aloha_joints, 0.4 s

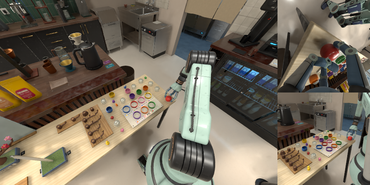R joints 52 58 79 20 67 -165, 318 -352 29, -9 48 -87, -14 86 49, 53, tips 0 29 102, 33 20 152, -32 18 152. Torso joints 289. Base. Camera 35 169 754, 52 -34 -78, -54 -84 0
[0.904, 1.020, 1.371, 0.343, 1.174, -2.875, 0.38, 0.000, 0.029, 0.102, 0.033, 0.020, 0.152, -0.032, 0.018, 0.152, 0.289, 0.000, 0.000, 0.000]

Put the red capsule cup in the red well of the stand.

[0.843, 0.996, 1.361, 0.200, 1.179, -2.649, 0.27, 0.000, 0.029, 0.102, 0.029, 0.019, 0.151, -0.027, 0.017, 0.151, 0.289, 0.000, 0.000, 0.000]
